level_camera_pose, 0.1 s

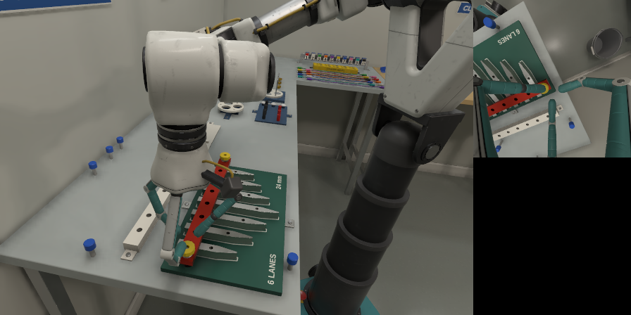R -60 375 301, -1 100 -1, -91 -2 -40, 26, tips 0 -20 167, 17 10 166, -16 10 166. Base. Camera 473, 4 54 84, 100 -7 0
R485594325499600499409498460026t500500500i500500500m500500500 B500500500

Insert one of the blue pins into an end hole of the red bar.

R503594328499600500415499447031t500498501i502501501m498501501
